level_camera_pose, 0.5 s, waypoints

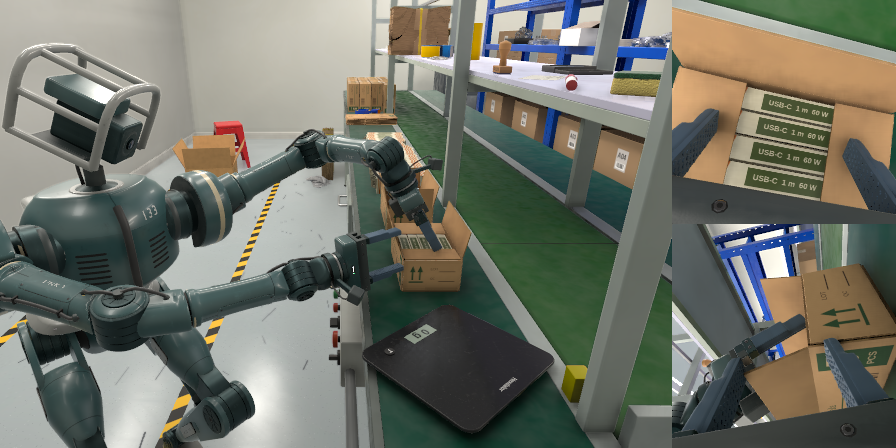R 118 393 832, 91 -10 41, 11 99 0, 69. L 209 401 933, 51 86 -1, -1 0 -100, 110. Camera 1241, 0 37 93, 100 0 0
R530598458591490541511599500069 L552600483551586499499500400110

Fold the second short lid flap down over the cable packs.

R530599458591493541508600500068 L548582483551586500499500400110
